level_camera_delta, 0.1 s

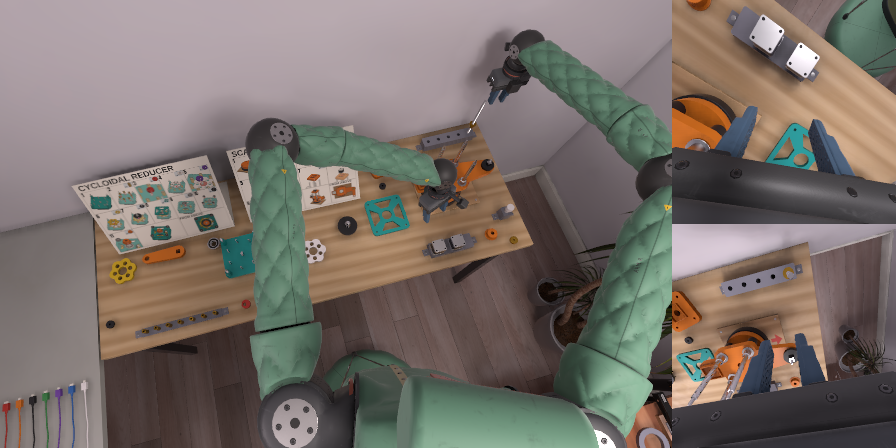R 514 1010 809, 0 100 -1, 97 1 24, 26. L 322 1167 476, 13 98 -18, -81 0 -58, 60. Base. Camera 1329, 0 94 35, 100 0 0

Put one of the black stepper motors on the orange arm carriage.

R505529544502499500500 L531518475509517505500
